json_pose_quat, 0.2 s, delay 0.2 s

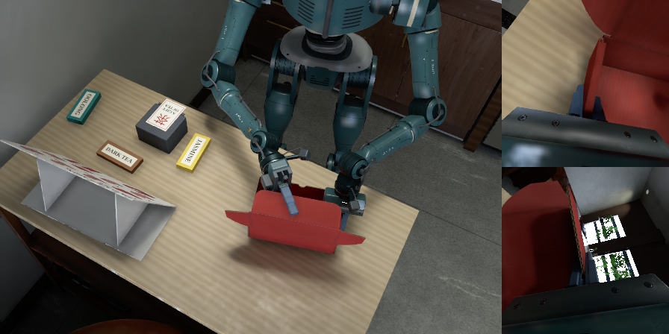R 665 22 226, 84 54 -6, 7 0 100, 2. L 576 147 22, 48 1 -88, 4 -100 1, 9. Base. Camera 1303 65 1314, -56 -13 -82, -25 97 1
{"right": {"position": [0.665, 0.022, 0.226], "rotation": [0.318, 0.360, 0.633, 0.607], "gripper": 0.002}, "left": {"position": [0.576, 0.147, 0.022], "rotation": [0.000, 0.968, 0.022, 0.250], "gripper": 0.009}, "base": [0.000, 0.000, 0.000]}

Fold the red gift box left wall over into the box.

{"right": {"position": [0.655, 0.022, 0.229], "rotation": [0.301, 0.379, 0.642, 0.595], "gripper": 0.014}, "left": {"position": [0.574, 0.148, 0.011], "rotation": [0.001, 0.965, 0.022, 0.261], "gripper": 0.000}}
